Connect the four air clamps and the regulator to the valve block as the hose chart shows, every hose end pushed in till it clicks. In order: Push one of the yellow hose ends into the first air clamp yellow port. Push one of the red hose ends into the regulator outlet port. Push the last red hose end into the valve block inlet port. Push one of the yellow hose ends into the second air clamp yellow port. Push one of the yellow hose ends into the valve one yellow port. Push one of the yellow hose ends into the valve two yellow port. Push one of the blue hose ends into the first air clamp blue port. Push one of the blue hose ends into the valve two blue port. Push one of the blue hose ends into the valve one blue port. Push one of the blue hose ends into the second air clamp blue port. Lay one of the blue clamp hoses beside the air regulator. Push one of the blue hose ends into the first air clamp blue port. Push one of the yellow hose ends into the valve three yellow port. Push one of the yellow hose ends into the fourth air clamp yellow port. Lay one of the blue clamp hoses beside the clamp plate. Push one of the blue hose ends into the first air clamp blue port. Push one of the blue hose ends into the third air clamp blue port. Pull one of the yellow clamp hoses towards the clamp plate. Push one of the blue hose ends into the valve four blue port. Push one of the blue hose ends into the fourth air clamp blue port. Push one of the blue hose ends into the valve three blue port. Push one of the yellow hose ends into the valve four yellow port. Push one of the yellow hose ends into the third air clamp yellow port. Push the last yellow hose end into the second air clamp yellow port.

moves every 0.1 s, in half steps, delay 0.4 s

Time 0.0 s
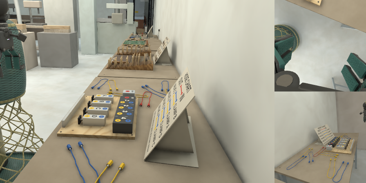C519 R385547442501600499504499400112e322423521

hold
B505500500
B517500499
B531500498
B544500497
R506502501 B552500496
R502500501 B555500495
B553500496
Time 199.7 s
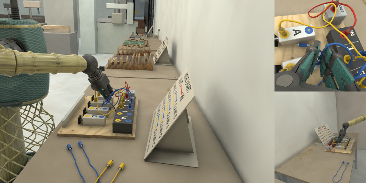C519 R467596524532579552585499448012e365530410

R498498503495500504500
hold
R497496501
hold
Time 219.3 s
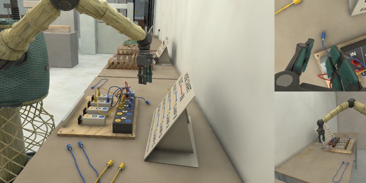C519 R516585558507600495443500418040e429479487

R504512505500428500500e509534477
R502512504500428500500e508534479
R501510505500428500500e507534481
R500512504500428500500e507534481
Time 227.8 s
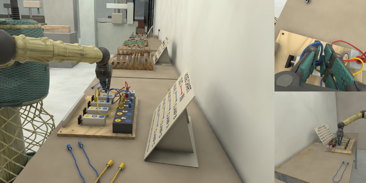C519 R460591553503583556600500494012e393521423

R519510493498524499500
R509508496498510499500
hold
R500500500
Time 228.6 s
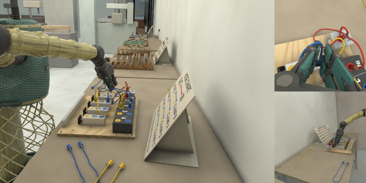C519 R468590549529583548585500448012e389516422

R500508504474500515500
R500510504473500517500
R501512503478500513500
R501514503486500508500
R500514500
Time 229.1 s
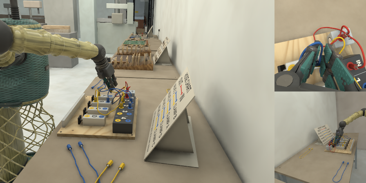C519 R469590549526587543585500448012e392512425

R500514500
R499516502497500501500e510508504
R498522503495500504500
R500524504494500506500
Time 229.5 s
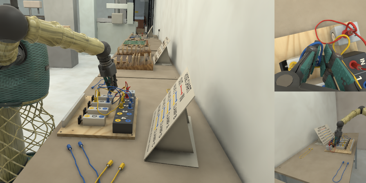C519 R469593550517594529585500448012e401505434

R499526502
R497524498507500497500
R494512494515500491500
R495506497510500495500
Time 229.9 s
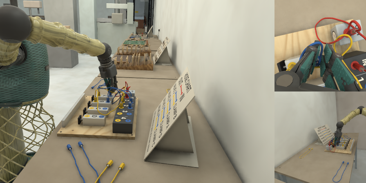C519 R469595550517595526585500448012e403505435

R497502501501500503500
R499498502494500506500
R499494502
R497492501
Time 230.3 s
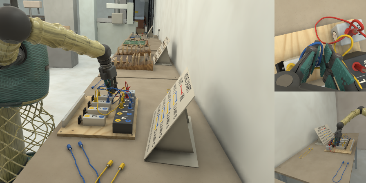C519 R469597550519594529585499448012e401507433

R497492501499500502500
hold
hold
R497492501499500502513
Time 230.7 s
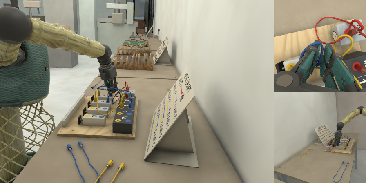C519 R469597550518594529586500448012e401506434

hold
hold
hold
R498494499500500500505
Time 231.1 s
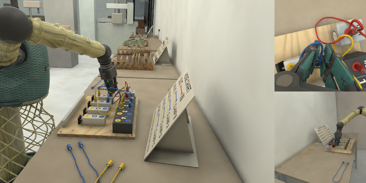C519 R469597550517594528586500448012e402506434

R496482495
R491458488e474496484
R485432479e460492478
R493412477497498501500e460484480
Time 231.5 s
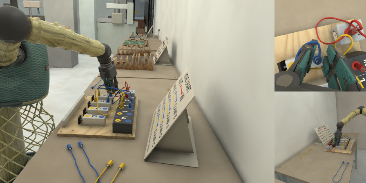C519 R469596550517594528586500448025e401506434

R511396486496496502500e478474498
R546396502493490503500e510460525
R580412519490482505500e551450559
R611438530488478509500e579454581
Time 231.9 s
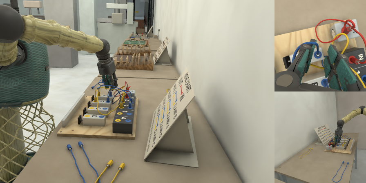C519 R467588546517594528585500448030e396505431

R626460535487478506500e592470591
R630478537489478503500e592484594
R629490534492478502500e591496596
R631498535492478502500e590506597
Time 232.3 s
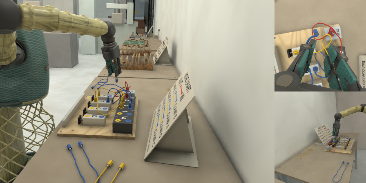C519 R479566547511596524590500457030e403495440

R633504535490478501500e589514604
R632504536491478499500e585518610
R632502536491480499500e579524616
R629506534490480496500e578530622
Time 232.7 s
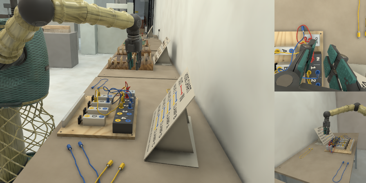C519 R503561553504598518596501470030e418493456

R627514533490480496500e571542625
R613532529492482498500e562552617
R589558524495486497500e550558594
R563578515496490495500e536556564
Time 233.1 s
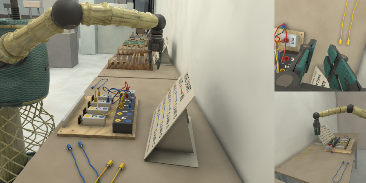C519 R535561561499599512599502488030e440499486

R542586507498494496500e525554539
R530588504498496496524e520552524
R526590504499496497500e518554520
R525588506499496497500e517554522
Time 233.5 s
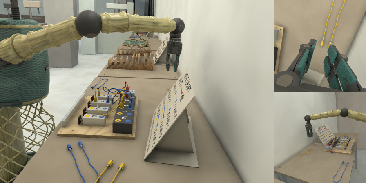C519 R555568567498600508600502500030e450508505

R525584506e517552527
R518570504498498499500e511546523
R512548503
R509526501
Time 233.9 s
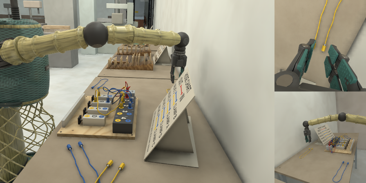C519 R563589568499600507600501505052e456523514

hold
hold
hold
hold
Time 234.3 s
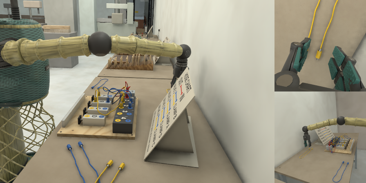C519 R567602569499600506600501506054e458530518

R499510502500498500476
R499524502
R499536502
R501540503
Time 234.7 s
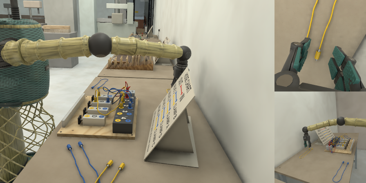C519 R567603569499600506600501506054e458531519

R499536502
R499526502
R500516500
R500510500
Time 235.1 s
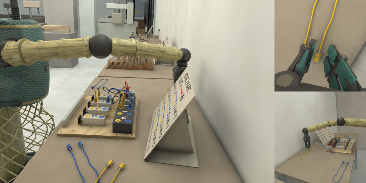C519 R567607569499600506600501507030e458533519

R499506502
hold
hold
R500502500500500500477
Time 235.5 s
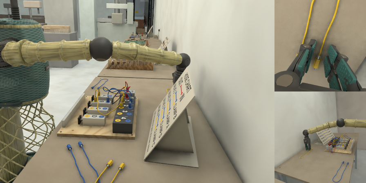C519 R567613570499600506600501507030e459536519

hold
hold
hold
hold
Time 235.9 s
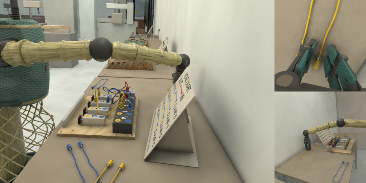C519 R567614570499600506600500507030e459536519

hold
R497486501
R491472499502502501500
R462460486503506499500e485458432
R429458475503510499500e470442388
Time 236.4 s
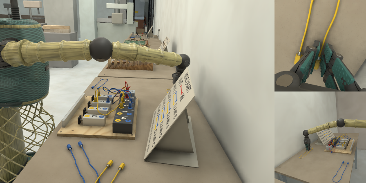C519 R567614570499600506600500507013e459536519

R400458465507514500500
R386462461508516502500
R378462458508518502500
R377462453508522502500e429446375
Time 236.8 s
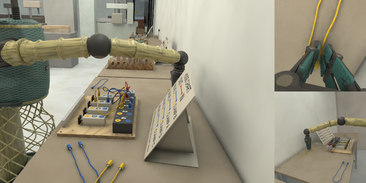C519 R562609568500600506600500504013e457531513

R389466432511532502500e421462369
R408472409516544500500e411476366
R436480390520554498500e403488368
R460488382520562494500e401500378
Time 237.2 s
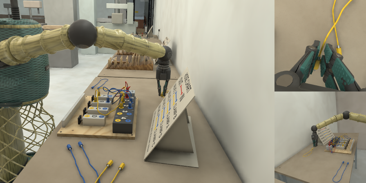C519 R538601560502599511600499491013e446516485

R478494379520566491500e402508391
R487496384519568488500e405506407
R491496392517566484500e408504420
R495494396514566481500e415506432
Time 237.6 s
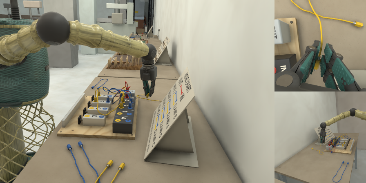C519 R520596539511597521590499457013e427509457

R495496396510566480500e422504443
R494500395508566479500e427506451
R493504397504562482500e438510460
R492504401502556485500e448516466
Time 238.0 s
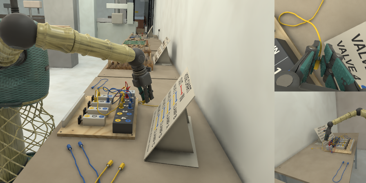C519 R518595514532592524559501419013e407511436

R481506423499542490500
R466508449499528495500
R460500473498516496500
R460492492
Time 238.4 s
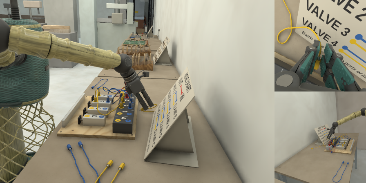C519 R516595489554584507511501401013e388514423

R465482500499500502500
R466482502
R468484502
R477488503
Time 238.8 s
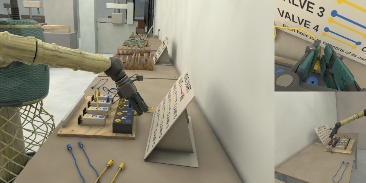C519 R509596482558582499498500400013e381516418

R487482502
R491470504
R476462504500504504500
R458464503500508504500
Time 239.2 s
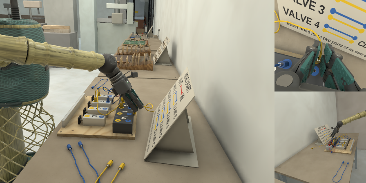C519 R504593482558582499498501400012e375518416

R448478501499510502500
R443496501500510500500e462530481
R452506501500508500500
R468508502
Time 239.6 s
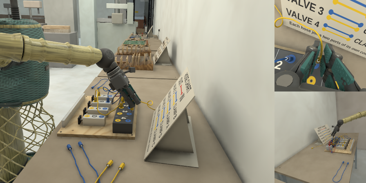C519 R499586482556583497495500400012e370518414

R485506502499502502500
hold
hold
hold
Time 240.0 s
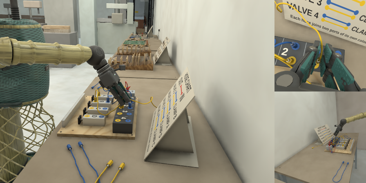C519 R489586482556583495490500401012e363523411

hold
R495506501
R492514502499500502500
R493516500
R497514501501500503500
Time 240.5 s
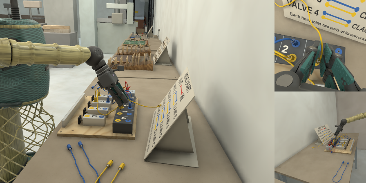C519 R488586482555583494489500401012e363523411

R499514502
R501512503
R502514501499500502500
R502520501501500505500
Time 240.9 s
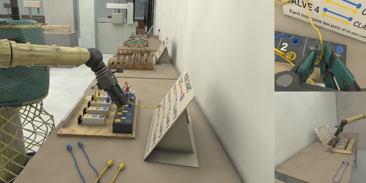C519 R487589482555583494489500401012e363524410

R502524501501500505500
R502526501
R497524501500500496500
R493514500498500487500
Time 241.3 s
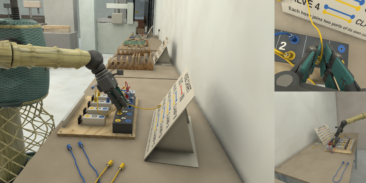C519 R487591482554584494489500401012e364524411

R495508501
R497502501502500504500
R502498501502500508500
R501496503500500504500
